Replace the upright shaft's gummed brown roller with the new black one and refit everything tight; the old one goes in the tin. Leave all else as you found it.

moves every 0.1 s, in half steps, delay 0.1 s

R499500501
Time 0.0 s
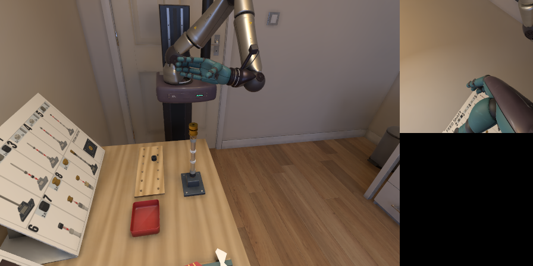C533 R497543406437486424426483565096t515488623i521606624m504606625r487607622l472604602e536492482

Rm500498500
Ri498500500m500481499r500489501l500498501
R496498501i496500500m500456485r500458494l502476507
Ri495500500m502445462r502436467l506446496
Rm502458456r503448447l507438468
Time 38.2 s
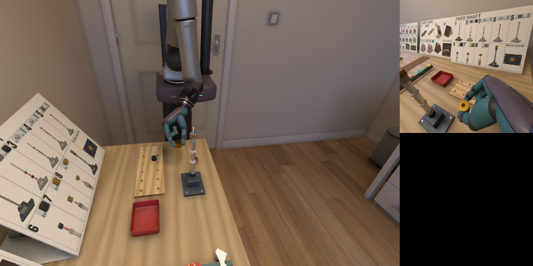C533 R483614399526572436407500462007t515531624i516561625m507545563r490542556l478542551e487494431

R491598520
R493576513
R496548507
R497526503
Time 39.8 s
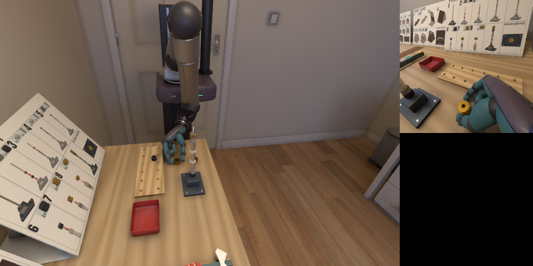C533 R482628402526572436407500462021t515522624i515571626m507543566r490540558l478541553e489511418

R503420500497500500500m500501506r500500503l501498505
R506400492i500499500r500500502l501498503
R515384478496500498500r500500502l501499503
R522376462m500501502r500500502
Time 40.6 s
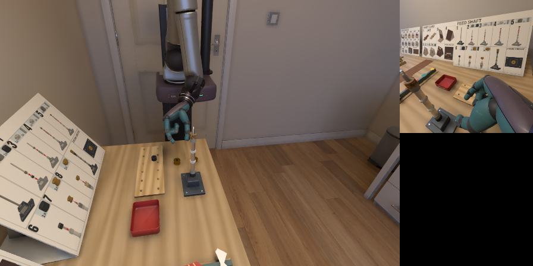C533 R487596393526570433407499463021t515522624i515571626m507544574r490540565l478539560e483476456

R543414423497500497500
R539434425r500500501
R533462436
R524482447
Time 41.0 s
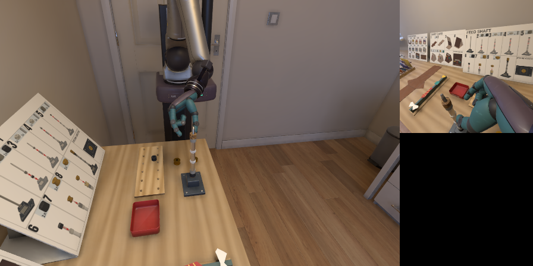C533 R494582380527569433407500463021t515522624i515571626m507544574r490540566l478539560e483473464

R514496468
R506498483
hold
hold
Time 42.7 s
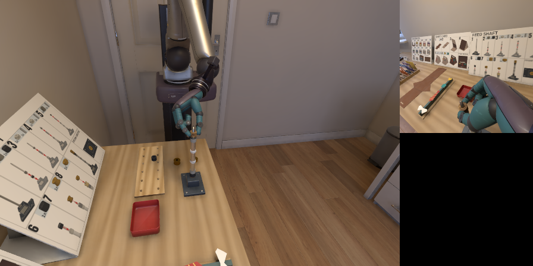C533 R497578375527568432407500463007t515530624i516559625m507544572r490540564l479539557e483473465

R497454503m500500497r500500497
R499454501m500500497r500500497l500500498
R499452501m500500497r500500497l500500498
R497454500500498500500
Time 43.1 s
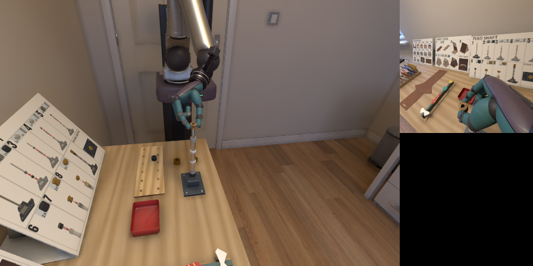C533 R497571375527568432407500463007t515530624i516559626m507544568r490539560l479539554e481471472

R486460488501498501500m500500497r500501498l500501498
R472472474504496502500
R453496451513490507500m500500497
R437522430519482515500r500501499l500501499
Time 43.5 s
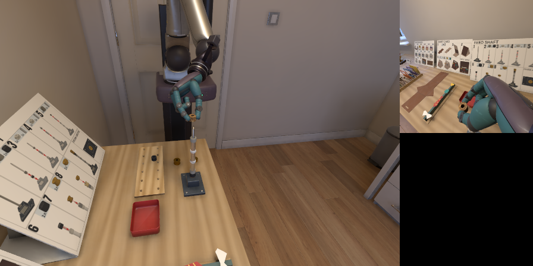C533 R495566373528569433408499461007t515530624i516559626m507544565r490540558l479540552e480470475

R426546416526476519500
R421564410529472522500
R422578411532470522500m500501499r499501499l500501499
R425588414532470525500
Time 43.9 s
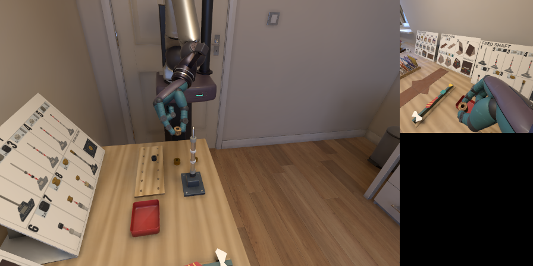C533 R482575358527582450415496448007t515530624i516559626m507545563r490541557l478541551e478473462

R430598420532470525500
R437606425532470525500r500502499
R445614433533470524500
R454620442533470524500
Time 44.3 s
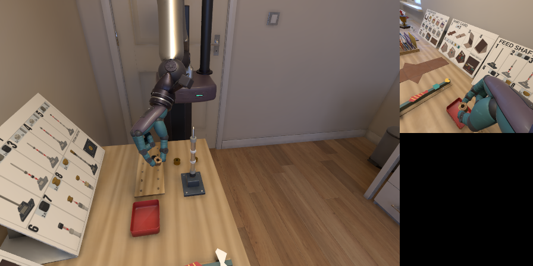C533 R472592346522593471426496433007t515530624i516559626m507545563r490543556l478542551e474483443

R465620454529474522500
R474616467523478519500
R486598480514486512500
R492578491
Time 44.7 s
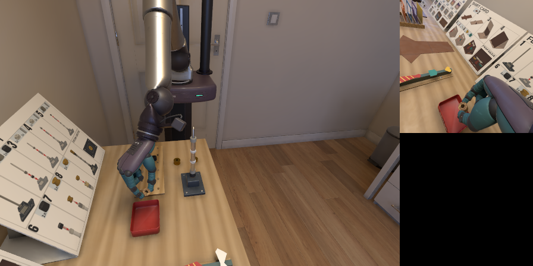C533 R467609340515598486435499424007t515530624i516559626m507545563r490543556l478542551e468496428

R497548497
R499524501
hold
hold
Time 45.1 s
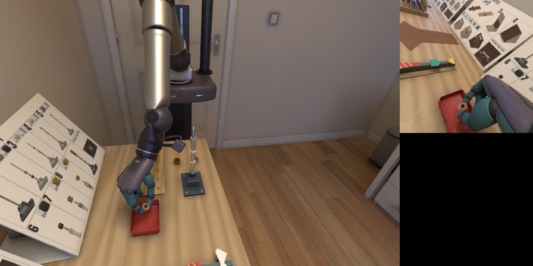C533 R466618339514598488436500423007t515530624i516559626m507545563r490543556l478542551e470500425

hold
hold
Rt502510498
R500498500
hold
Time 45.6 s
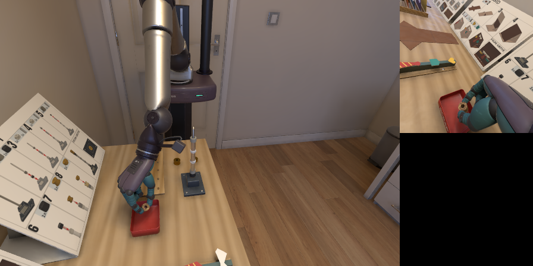C533 R466618339514598488436499423007t516530624i516559626m507545563r490543556l478542551e470500425

hold
R501498501
hold
hold
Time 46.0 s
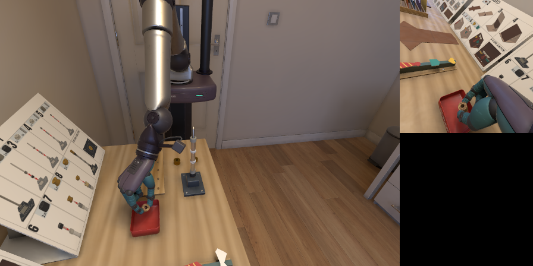C533 R466618339514598488436499423007t516530624i516559626m507545563r490543556l478542551e470500425

R501516504
R501534507
R501546507
R503546506
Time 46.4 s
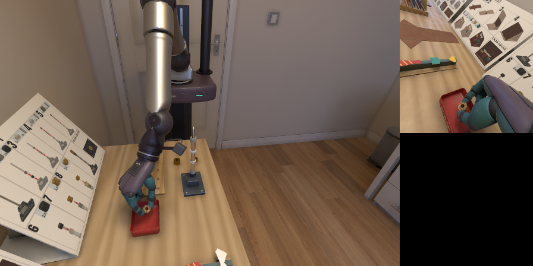C533 R467623340513598488436500423007t516530624i516559626m507545563r490543556l478542551e472502423

R500536503
R500526503
R499514501500500500500
R500506503
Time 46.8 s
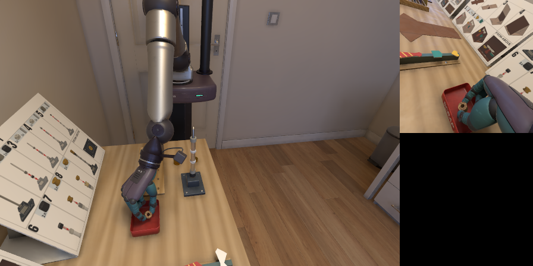C533 R467627340514598488436500423007t516530624i516559626m507545563r490543556l478542551e473505421

hold
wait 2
Rt501508498i501493498
R499496501t500503499i500497499
R499492501t500499500i500501500
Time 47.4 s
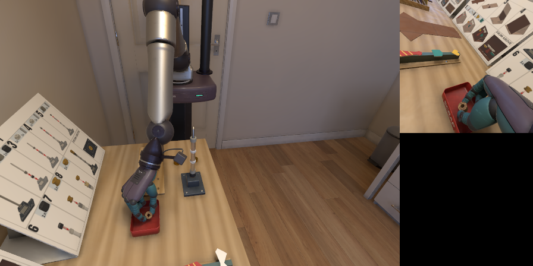C533 R467627340514598488436500423008t516530624i516559626m507545563r490543556l478542551e473505421

R499484501t500497500i500503500
R500468503t500495500i500505500
R500452503t499493500i499509500m500498503r500498504l500498504
R497440508499502499500t499497500i499507500m500499504l500499503
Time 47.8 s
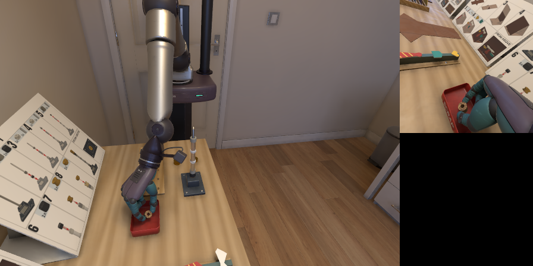C533 R467623340514598488436500423015t516525624i516565626m507545563r490543556l478541551e472503422

R492438518497506497500t499500500i499504500m499499508r500498507l501498506
R483440541490516495500m499499507r500500504
R475446567483526491500m500500506r500500502l500500503
R469458590479532489500t500501500m500499503r500500502l500500502
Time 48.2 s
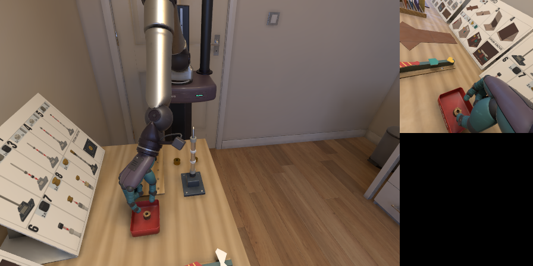C533 R465614345515597483431498428017t515525624i515569626m506543572r490541563l479539557e473495429

R467470602475536488500m500500502r500500502l500500502
R470484608475538488500m500500502
R474492610474538486500r500500502
R480498610474538486500
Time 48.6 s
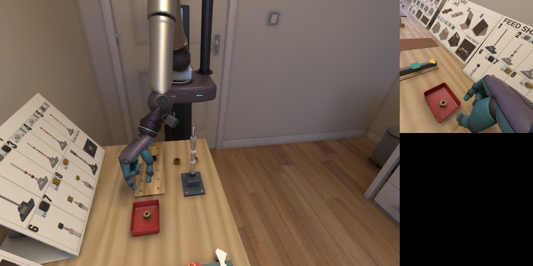C533 R460610359516594469419494442016t515525624i515569626m506543574r490541564l478539559e470487438

R481504611474538486500r500499501
R485508613474538486500r500499501
R488512613474538486500
R494516613474538486500
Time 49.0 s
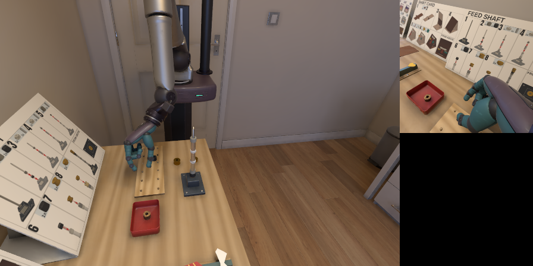C533 R457610376514587452408493461016t515525624i515569626m507543574r490540566l478539559e466486440

R498520612474538486500
R501522612475540488500e489542453
R505526611475538488500e493556440
R508530605476534489500
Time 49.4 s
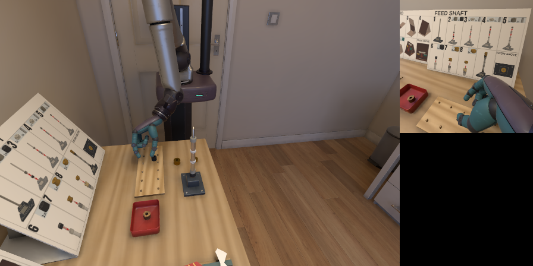C533 R457613393508578438402496483016t515525624i515569626m507543574r490540566l478539559e464491434

R511536597480526491500
R513540575487518495500
R513542551
R506532527
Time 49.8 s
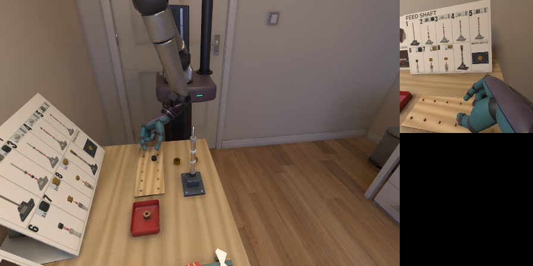C533 R459620408501571429400500498016t515525624i515569626m507543574r490540566l478539559e466505422

hold
R500506506
hold
hold
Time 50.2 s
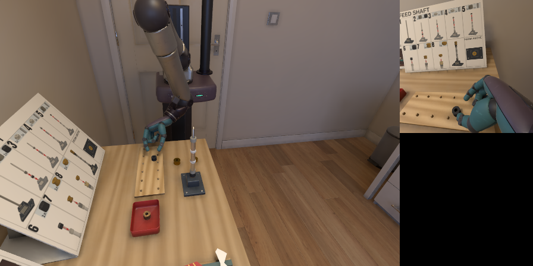C533 R459622410501571429400500498016t515525624i515569626m507543574r490540566l478539559e467509419

hold
R500508486t500498500i500501500
R504518472500500497500
R504526466
R502528473
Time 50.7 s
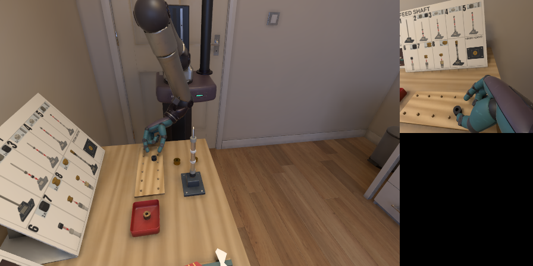C533 R460624406501571429400500498018t515524625i515570626m507543574r490540566l478539559e466510418

R500522483
R500516492
hold
hold
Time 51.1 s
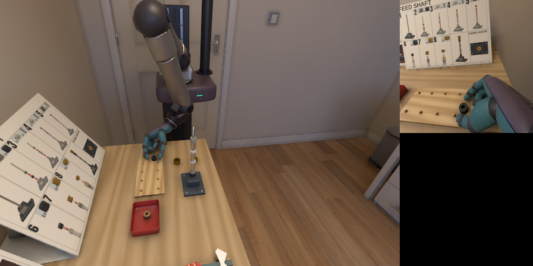C533 R460627404502571429400501498018t515523625i515570626m507543574r490540566l478539559e466513416

hold
Rt500506500i500494500
hold
Ri500493500
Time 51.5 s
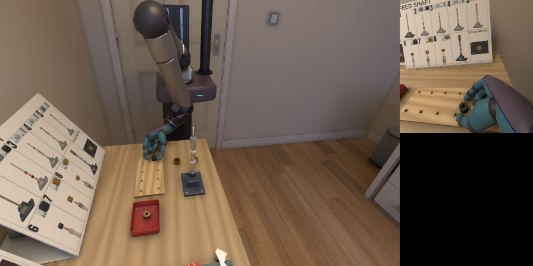C533 R460628404502571429400501498011t515528625i515565626m507543574r490540566l478539559e466513416

Rt500505500i501493500
Rt500504500i501493500
Rt499505500
Rt500504499i500494498m500500499r500500499
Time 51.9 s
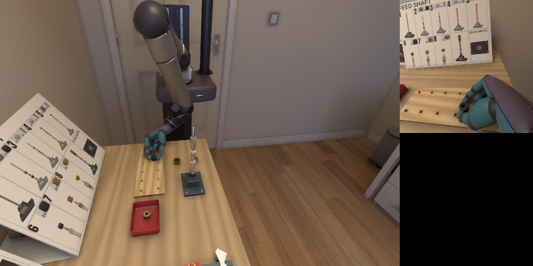C533 R460628404502571429400501498008t515530625i516561627m506543574r490540566l478539559e466513416

R499496501t500508497i501490496m500500497r500500497l501500498
R499490501t500509497i501490496
R499480501t500508497i501493497m500500497r500500497l501500497
R499470501t500505498i500497499m500500497r500500497
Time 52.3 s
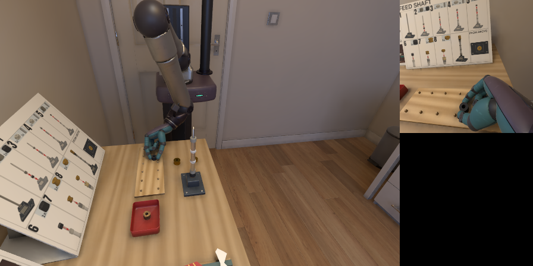C533 R460626404502571429400501498007t515530624i516560625m507543572r490540563l479539557e466511417

R501450499500498500500m500500497r500500497l500500498
R503428497499494501500t501505499m500500497r500501498l500501498
R510402490499490501500i501495499
R520384484500484500500
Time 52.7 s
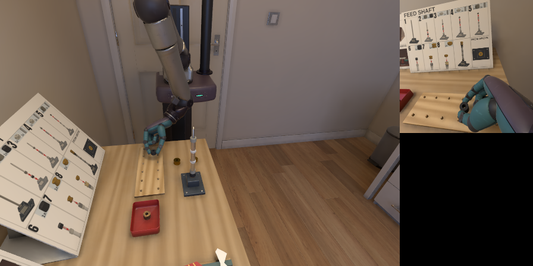C533 R460616403503571429400500496007t515530624i515561626m507544568r490540560l479540554e467499426

R533372474500480500500
R545368466500476500500
R558372456500476500500
R567378448500476500500
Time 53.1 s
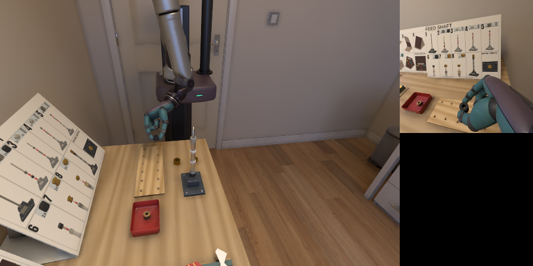C533 R467596398511571430401500485007t516530624i516561626m507544568r490541560l479541554e470477454

R575384440500476500500
R581390437500474500500t500505499
R587398432500474500500
R590408429500476500500t500506499i500494498r500501499
